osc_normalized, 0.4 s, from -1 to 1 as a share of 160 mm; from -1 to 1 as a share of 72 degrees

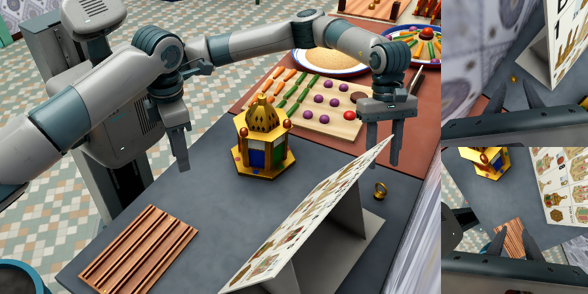R 454 -98 240, 0 0 -100, 88 -47 0, 42. L 762 288 106, 25 -24 -94, -69 -73 0, 46. Base. Camera 939 -449 794, -53 52 -67, 75 66 -8

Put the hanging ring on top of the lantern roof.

[0.000, 0.000, 0.000, 0.000, 0.000, 0.000, 0.34, 0.061, -0.039, -0.115, 0.000, 0.000, 0.000, 0.28, 0.000, 0.000, 0.000]
